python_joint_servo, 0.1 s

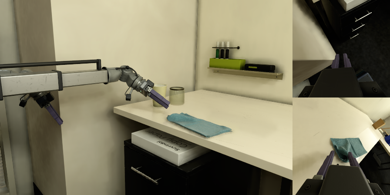R joints 2 183 182 -53 -64 36, 912 -377 796, 41 -74 -54, -56 -67 49, 46. L joints -25 15 15 0 -60 0, 548 -66 719, 45 -22 -86, -43 -90 0, 13. Torso joints 436. Camera 149 -1140 1068, 63 74 -22, 76 -65 0
right.servo_j([0.041, 0.183, 0.182, -0.928, -1.115, 0.630])
right.gripper.move(0.046)
left.servo_j([-0.443, 0.015, 0.015, 0.000, -1.044, -0.003])
left.gripper.move(0.013)
torso.move(0.436)

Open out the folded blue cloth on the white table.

right.servo_j([0.035, 0.189, 0.189, -0.946, -1.190, 0.498])
right.gripper.move(0.043)
